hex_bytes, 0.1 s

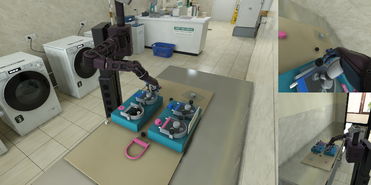R 61 574 896, 0 100 0, 100 0 -6, 32, tips 12 18 104, 20 63 106, 5 62 105, -8 34 56, -18 32 50. Base. Camera 691, -2 55 84, 100 5 0

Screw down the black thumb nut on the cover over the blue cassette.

8978348047FE8097FEA08800800800800800800800800800800800800800800800800800800
